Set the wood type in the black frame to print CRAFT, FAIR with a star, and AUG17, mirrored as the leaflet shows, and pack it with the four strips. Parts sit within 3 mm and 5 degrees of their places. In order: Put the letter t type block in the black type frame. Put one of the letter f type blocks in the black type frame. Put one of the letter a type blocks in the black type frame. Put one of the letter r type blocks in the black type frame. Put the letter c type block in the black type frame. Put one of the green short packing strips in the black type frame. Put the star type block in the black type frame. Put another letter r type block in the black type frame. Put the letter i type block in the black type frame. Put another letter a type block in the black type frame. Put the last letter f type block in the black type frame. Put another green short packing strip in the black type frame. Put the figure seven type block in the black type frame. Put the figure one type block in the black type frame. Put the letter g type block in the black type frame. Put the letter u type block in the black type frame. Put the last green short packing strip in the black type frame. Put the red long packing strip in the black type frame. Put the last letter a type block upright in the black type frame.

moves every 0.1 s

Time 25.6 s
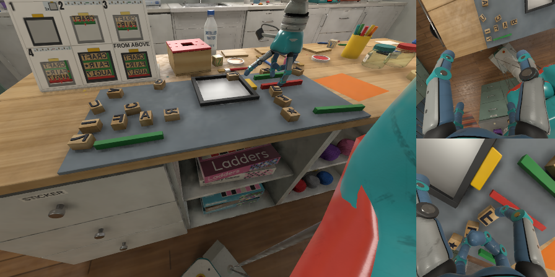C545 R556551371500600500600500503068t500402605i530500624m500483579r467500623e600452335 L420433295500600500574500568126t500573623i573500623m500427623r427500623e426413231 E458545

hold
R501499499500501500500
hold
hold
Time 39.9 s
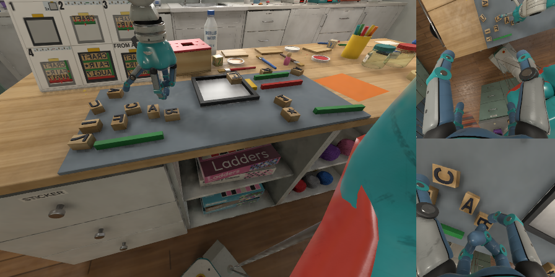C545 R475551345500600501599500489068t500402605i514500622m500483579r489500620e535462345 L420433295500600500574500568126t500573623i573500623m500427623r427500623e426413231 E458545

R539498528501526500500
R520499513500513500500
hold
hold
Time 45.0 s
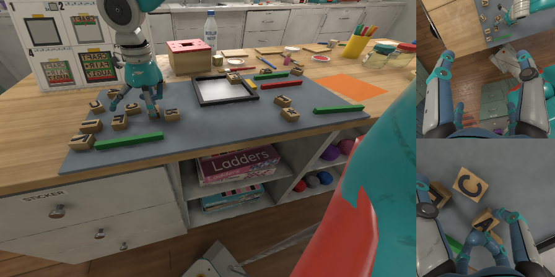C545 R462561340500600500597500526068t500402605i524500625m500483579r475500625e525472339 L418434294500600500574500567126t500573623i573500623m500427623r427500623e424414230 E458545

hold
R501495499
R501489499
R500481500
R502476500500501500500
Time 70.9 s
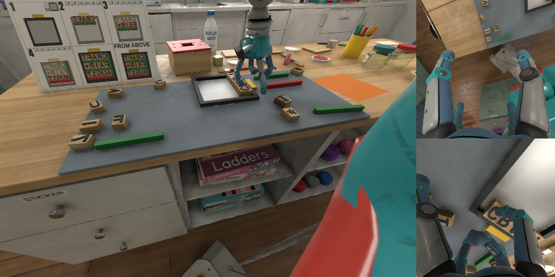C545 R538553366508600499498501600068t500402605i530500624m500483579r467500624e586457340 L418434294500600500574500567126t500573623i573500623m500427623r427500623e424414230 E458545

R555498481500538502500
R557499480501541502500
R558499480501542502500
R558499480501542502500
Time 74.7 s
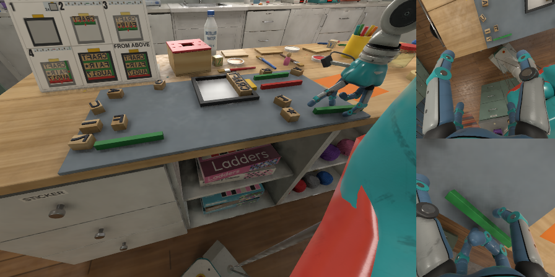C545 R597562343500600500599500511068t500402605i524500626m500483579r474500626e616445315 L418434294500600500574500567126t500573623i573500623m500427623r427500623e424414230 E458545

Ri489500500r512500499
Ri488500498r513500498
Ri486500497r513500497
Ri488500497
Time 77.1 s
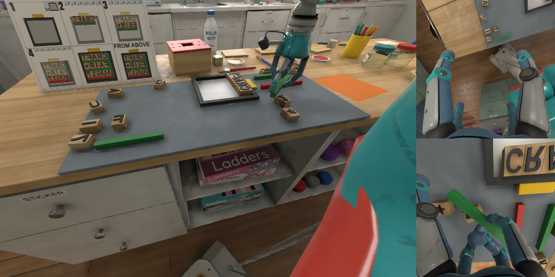C545 R554552362500600499555500584068t500402605i511500625m500483579r489500624e602451330 L418434294500600500574500567126t500573623i573500623m500427623r427500623e424414230 E458545

R447498522501470501500e461511526
R448499521501470500500
R448499521500469500500
R448500521500469500500
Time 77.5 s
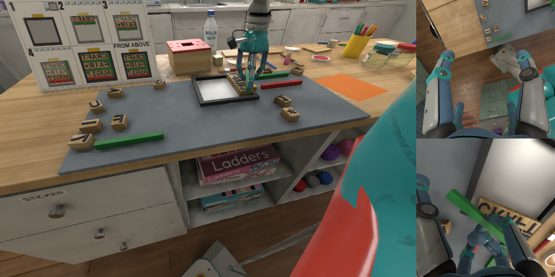C545 R531551374501600499510501600068t500402605i511500625m500483579r489500624e585456343 L420433295500600500574500568126t500573623i573500623m500427623r427500623e426413231 E458545

R452503519501472500500
R459505516501476501500
R473504510500484501500
R487502505500492500500
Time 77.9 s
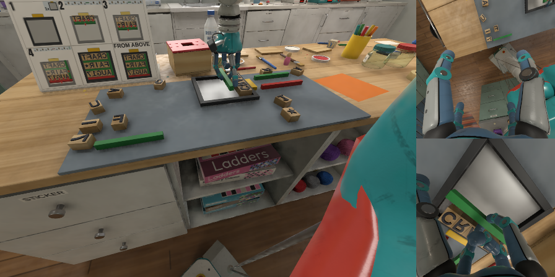C545 R516553380501600500479501598068t500402605i511500625m500483579r489500624e569463348 L420433295500600500574500568126t500573623i573500623m500427623r427500623e426413231 E458545

R496500502
hold
R501499499
hold
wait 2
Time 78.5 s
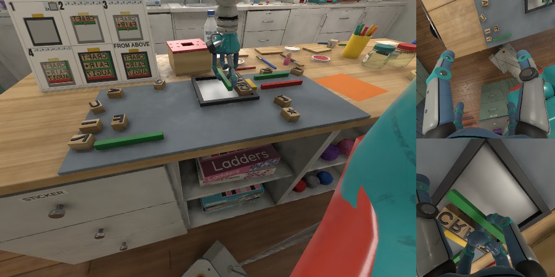C545 R515554380501600500478500598068t500402605i511500625m500483579r489500624e568463348 L420433295500600500574500568126t500573623i573500623m500427623r427500623e426413231 E458545

hold
R501499500
R502501500500500501500
R502505500
R501509500499500501500
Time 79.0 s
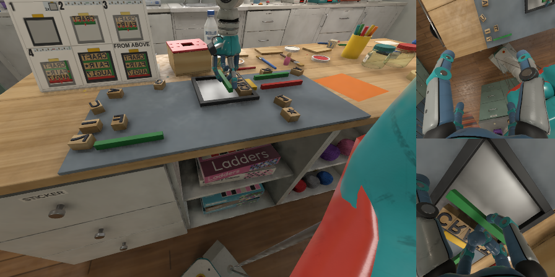C545 R515556380500600500478500598068t500402605i511500625m500483579r489500624e568464348 L420433295500600500574500568126t500573623i573500623m500427623r427500623e426413231 E458545

R500511500
R501510500
R500507500
R500504501
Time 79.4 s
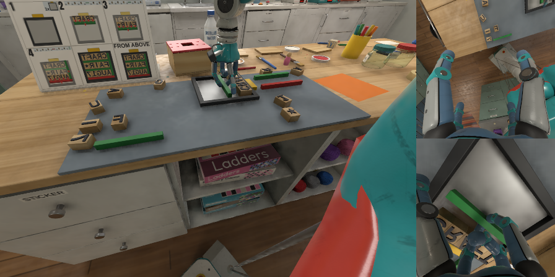C545 R515560381499600499478501598068t500402605i511500625m500483579r489500624e567467348 L420433295500600500574500568126t500573623i573500623m500427623r427500623e426413231 E458545

R500501502
hold
hold
hold
Ri509500500r494500500
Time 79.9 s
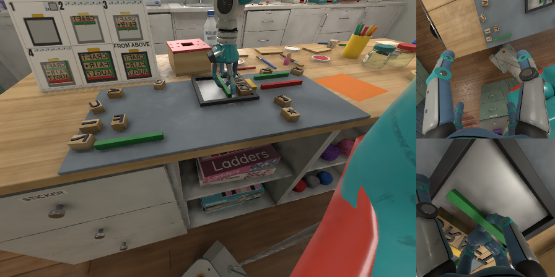C545 R515561381499600499478501598068t500402605i511500625m500483579r489500624e566468348 L420433295500600500574500568126t500573623i573500623m500427623r427500623e426413231 E458545

Rr491500500
Ri509500500r491500500
Rr494500500
Ri500500499r496500501
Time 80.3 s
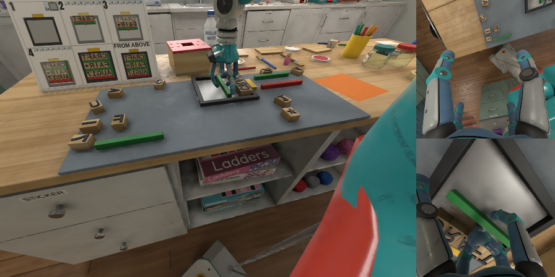C545 R515561381499600499478501598068t500402605i520500625m500483579r484500623e566468348 L420433295500600500574500568126t500573623i573500623m500427623r427500623e426413231 E458545

Ri497500500r498500502
Rr500500502
Rr503500502
Rr504500501
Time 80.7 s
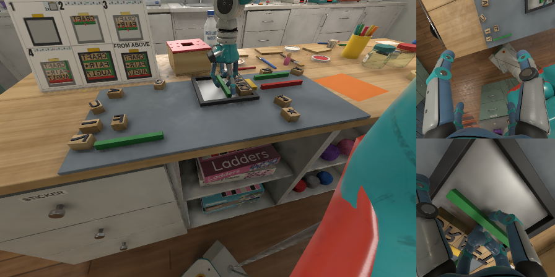C545 R515561381500600499478501598068t500402605i517500625m500483579r485500625e566468348 L420433295500600500574500568126t500573623i573500623m500427623r427500623e426413231 E458545

hold
Ri500500499r500500499
Ri501500499r498500498
R500498500i501500499r497500498
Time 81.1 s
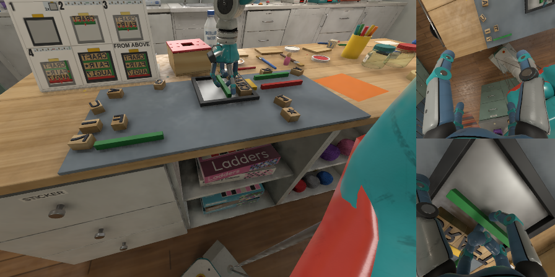C545 R515561381499600499478501598068t500402605i517500624m500483579r486500624e566468348 L420433295500600500574500568126t500573623i573500623m500427623r427500623e426413231 E458545

R500493500r497500499e499493500
R500488499
R500481499500503500500
R500478499500509500500
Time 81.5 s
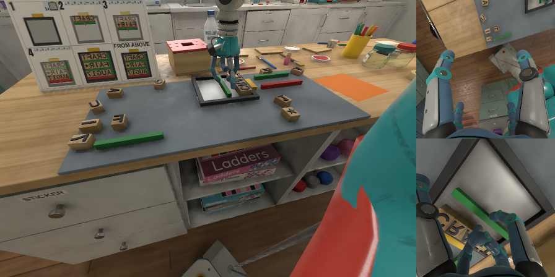C545 R515555381499600499482501598068t500402605i518500624m500483579r484500623e567464348 L420433295500600500574500568126t500573623i573500623m500427623r427500623e426413231 E458545

R498484499500522500500
R497494498500535500500
R496498499500544500500
R496498499499549499500
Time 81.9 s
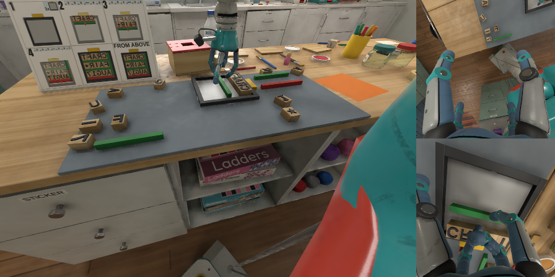C545 R514552381499600499537501593068t500402605i518500624m500483579r484500623e567462348 L420433295500600500574500568126t500573623i573500623m500427623r427500623e426413231 E458545

R496498498499552499500
R496500498500551500500e494496501
R496503498500548500500
R496504499500542500500
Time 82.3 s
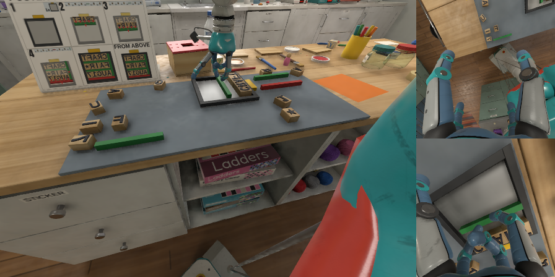C545 R511555379499600500591501542068t500402605i518500624m500483579r484500623e563462346 L418434294500600500574500567126t500573623i573500623m500427623r427500623e424414230 E458545

R498505499500529500500
R500503499500515500500
R500501499500506500500
R500499499
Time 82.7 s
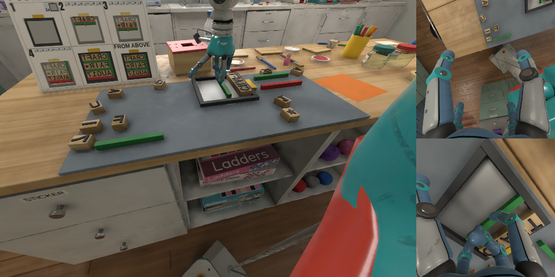C545 R510556379499600500598501522068t500402605i518500624m500483579r484500623e562463346 L418434294500600500574500567126t500573623i573500623m500427623r427500623e424414230 E458545

hold
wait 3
Ri510500500r490500500
Ri510500499
Ri511500500r489500500
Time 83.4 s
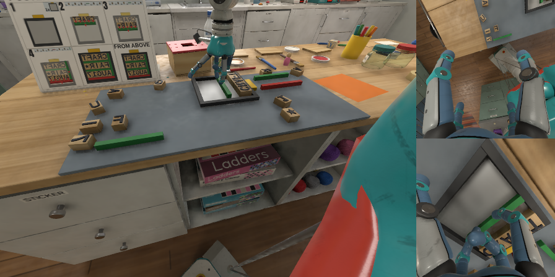C545 R510556379499600500598501522068t500402605i525500623m500483579r476500623e562463346 L418434294500600500574500567126t500573623i573500623m500427623r427500623e424414230 E458545

Rr492500500
hold
hold
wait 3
R501499499
